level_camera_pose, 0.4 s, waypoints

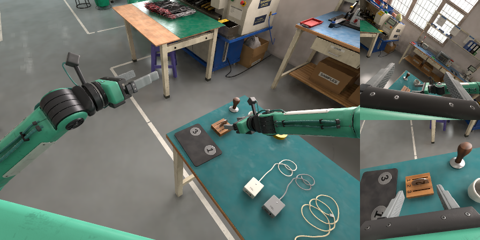R 248 660 568, -39 70 60, 84 -1 54, 72. L -108 306 437, 70 7 71, 68 -39 -62, 110. Camera 752, 0 75 66, 100 0 0
R562665392461570560584499554072 L473576359570507571568461438110

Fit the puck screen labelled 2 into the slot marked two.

R566657386459567562584500555072
